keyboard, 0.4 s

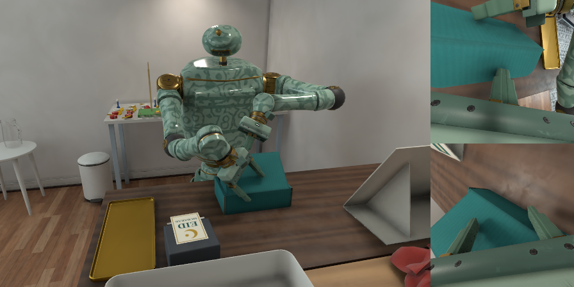R 120 427 787, 64 76 12, -52 54 -66, 84. L 104 371 928, -39 72 -57, -90 -42 10, 0. Base. Camera 518, 0 34 94, 100 0 0

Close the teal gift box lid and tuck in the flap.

R> x1 L> a10 w2 i10 q3 l5
